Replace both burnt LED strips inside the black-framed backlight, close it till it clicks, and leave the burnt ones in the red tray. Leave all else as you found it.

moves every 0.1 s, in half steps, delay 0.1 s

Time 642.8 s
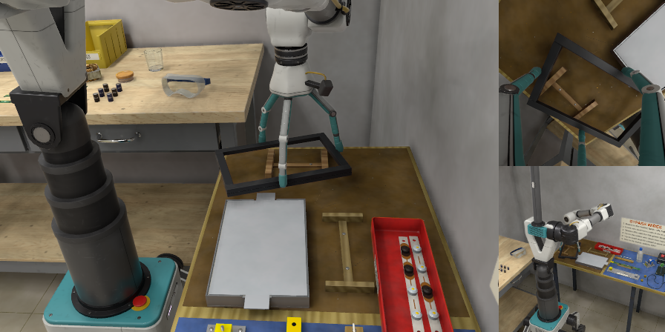C532 R513615445501600501405501468175t500404698i583548699m417548698e494508364

R457498392499414502500
R456496394499414502500
R458498395500414500500
R459496393500414500500
R458498395499414502500e426494406
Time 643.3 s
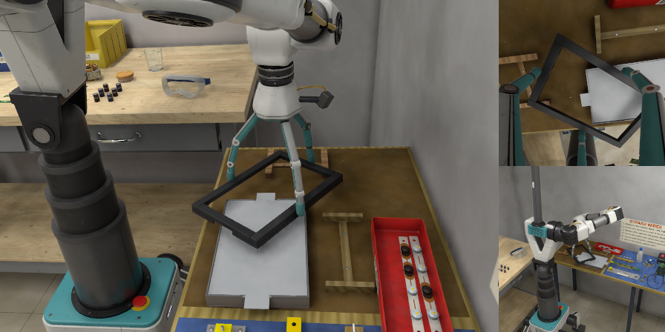C532 R505615422500600502442502419175t500404698i583548699m417548698e482506343

R459498397499418502500e425488414
R463498409499428502500e429492427
R469500422500442500500
R477504447498460499500
R486510469497476501500
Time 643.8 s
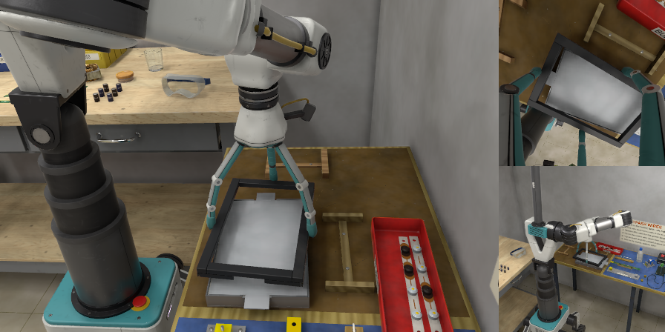C532 R498616404499600502485502401175t500404698i583548699m417548698e470505330

R494510487497488501500
hold
hold
hold
hold
hold
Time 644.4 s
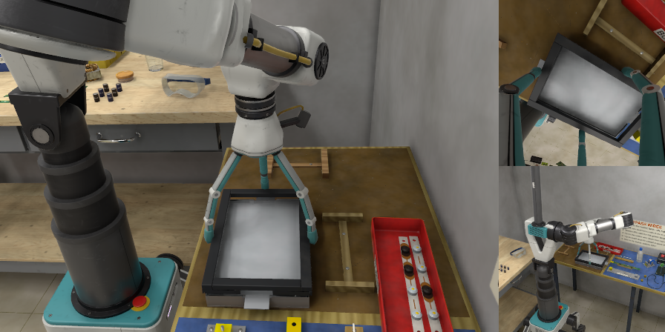C532 R497617401499600501492501400175t500404698i583548699m417548698e467506327

Ri483492505m517492505
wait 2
R497502503
R499506504501500498500
R499510504
R499510502
R497510501
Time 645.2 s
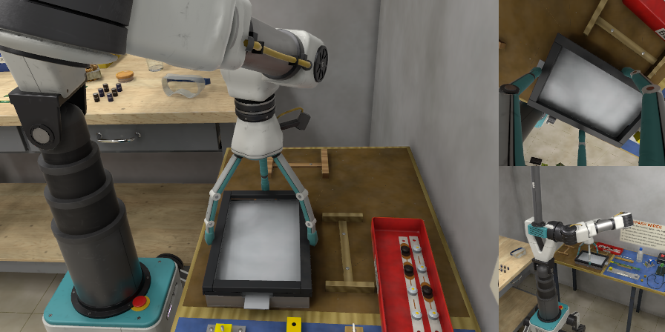C532 R497619402500600501492501400175t500404698i583548699m417548698e467507327

R497508501
hold
R499502502
hold
hold
Rt500505502i492496503m509496503
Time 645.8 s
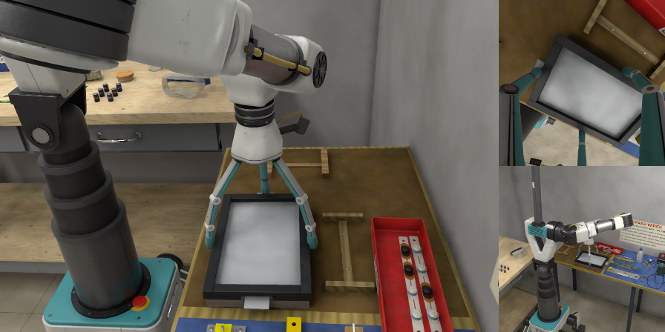C532 R497621402500600502492502400175t500403698i584549698m415549698e467507327

Rt500501500i500499500m501500500
Rt500499500i501500500m499500500
Rt500498500i501501500m499501500
Rt500498500i501501500m499501500
Rt500498500i502501500m498501500
Rt500494496i506503496m494503497
Rt500495497i505502497m496502497
Ri503502498
hold
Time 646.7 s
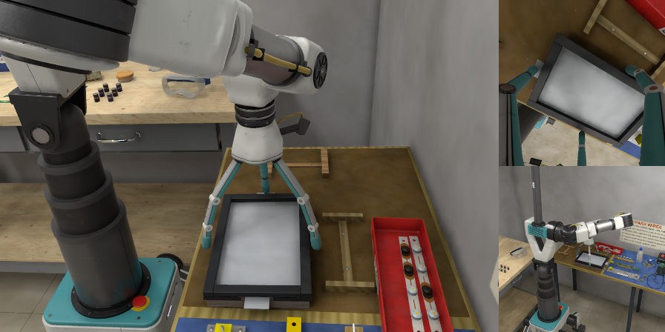C532 R497621402500600501492501400175t500396695i590552695m410552695e468507328

hold
Rm500500501
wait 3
R497488501
R497478501
R497474503
R497476503501500498500
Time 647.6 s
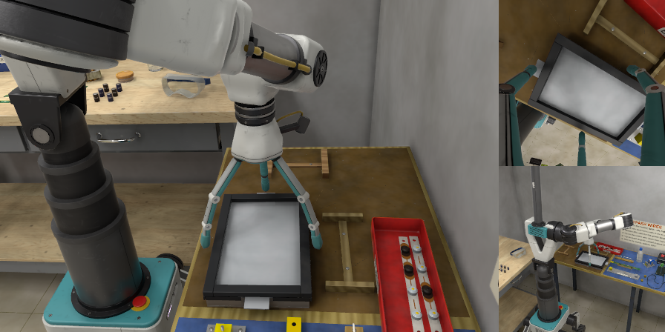C532 R497619402500600501492501400175t500395695i591553695m410552695e467506327

hold
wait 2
R499496502
hold
hold
Rt500506504i493496504m507496504
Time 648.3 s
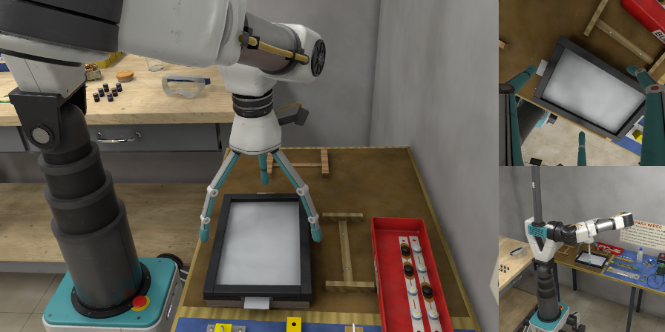C532 R497616402500600502492502400175t500395695i591553695m410552695e466506326

Rt500512504i488493504m512493504
Rt500513503i488493503m512493503
Rt500511501i491495501m509495501
Rt500506500i495497500
Rt500506500i496497500m504497500
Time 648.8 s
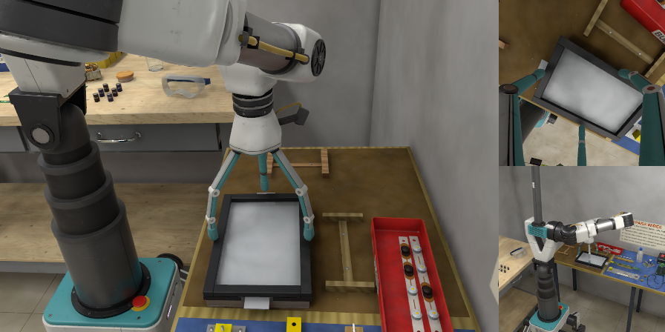C532 R497616402500600502492502400162t500412699i575544699m425544700e466506326

Rt500504501i496497501m504498501
Rt500514502i484490503m517490503
Rt500503501i498499501m502499501
Rt500510501i488494501m511493501
Rt500494499i508505498m492505498
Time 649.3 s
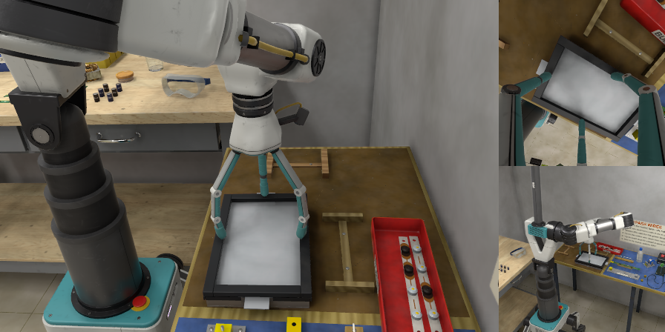C532 R497616402500600502492502400140t500422701i566538701m434538702e466506326

hold
Ri509505498
hold
hold
R499500502
R499504502
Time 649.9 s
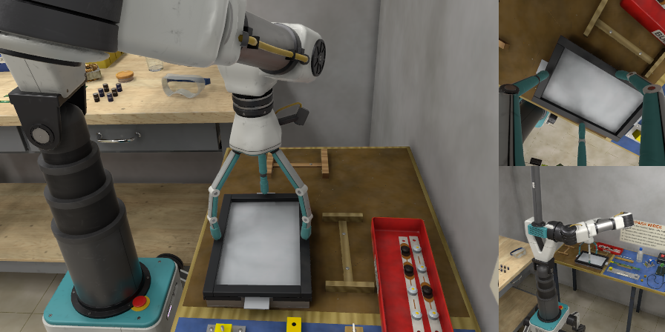C532 R497616402500600502492502400152t500418700i572542699m428542700e466506326

R497508501
R497510501
R497512501
R497516501
R497520501m500499500
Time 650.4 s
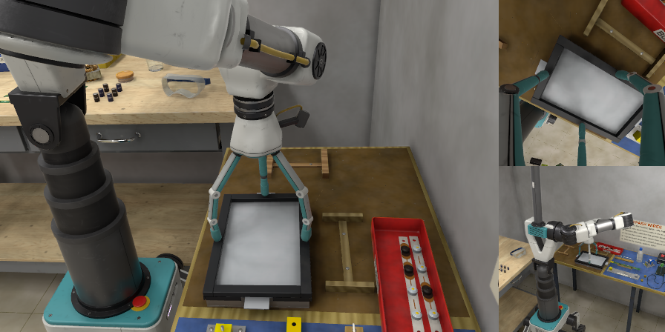C532 R497618402500600501492501400153t500418700i572542699m428542699e467506327

R497522501503500499500
R498526499i500499501
R498530499i500498501
R498534499
R500500500500500500500m501497501
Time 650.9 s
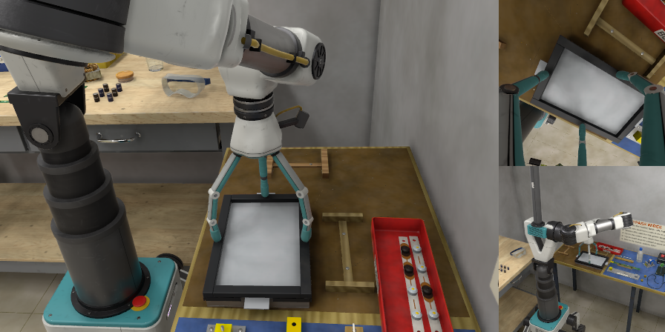C532 R497618402500600501492501400154t500418700i572543699m428543698e467507328

R498500499502500501500t500498500i500497502m501497502
Ri500497502m501497502
hold
hold
Rt500501500i500498500m501498501
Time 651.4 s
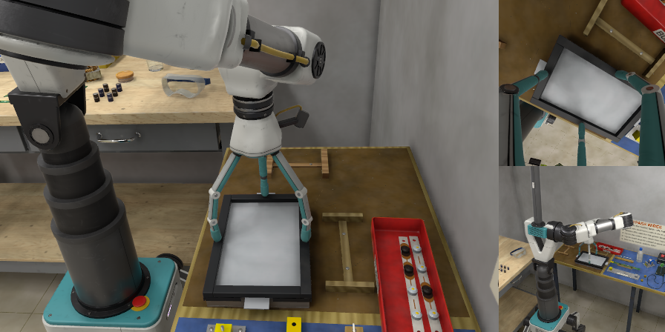C532 R497618402500600501492501400153t500416700i572541700m428541700e467507327

R497502501
R497494501504500500500
R497480503i501498500
R497458503m501499500
R495436502501500496500t500497500i503503499m497503499
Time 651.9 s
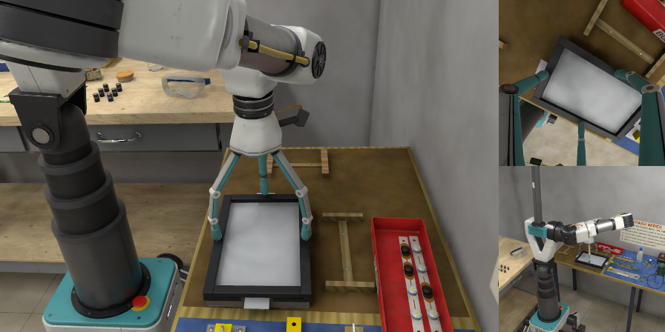C532 R497615402500600502492502400151t500417700i572539700m429539701e465506326

R489418502500500489500t500491500i507506499m492506499e465460478
R480406501499500480500t500486499i512509499m487509499
R473400503500500472500t500484496i514509496m485509496
R467402503499500468500t500484493i514509493m486509493
R471422502500500472500t500484489i514508489m486508489
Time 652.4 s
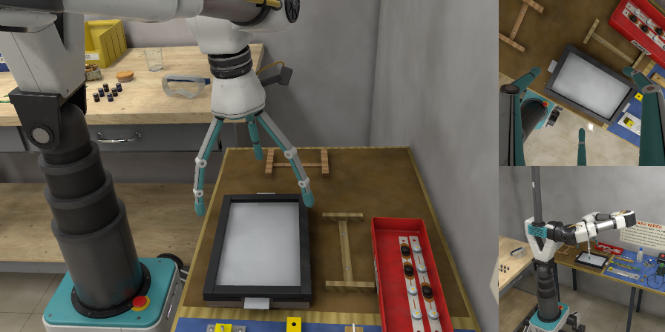C532 R494597402515599502493503400175t500397696i589551696m411551696e456497321

R478444502500502478500t500483489i515509488m485509488
R487468501t500484490i515508489m485508489
Rt500489495i510506494
R497494503m495503497
hold
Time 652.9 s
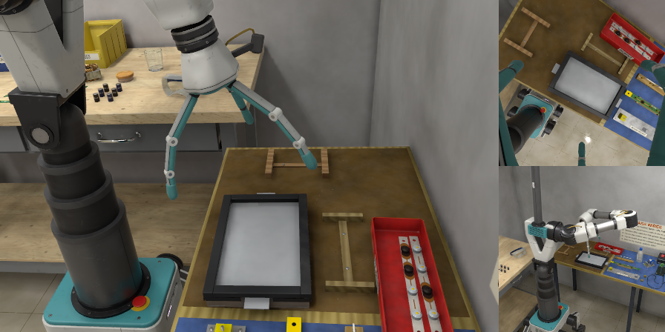C532 R492590401524597502492504400175t500375683i608562682m393562682e452495318

hold
hold
hold
hold
hold
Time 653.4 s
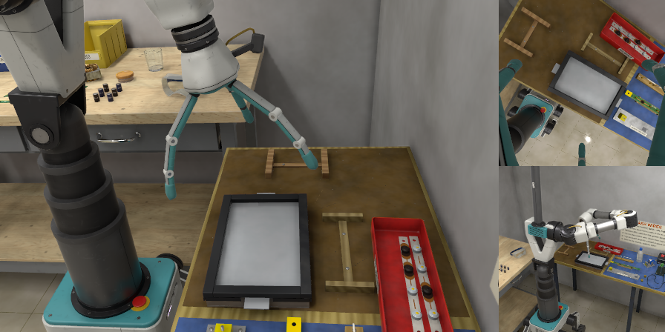C532 R492590402524597502492504400175t500375683i608562682m392562682e452495318

hold
hold
hold
hold
hold
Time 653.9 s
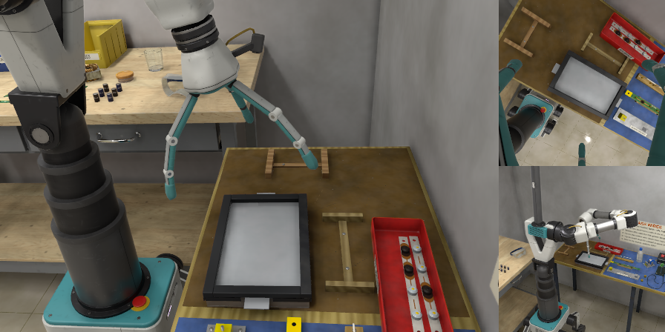C532 R492590402524597502492504400175t500375683i608562682m392562682e452495318

done
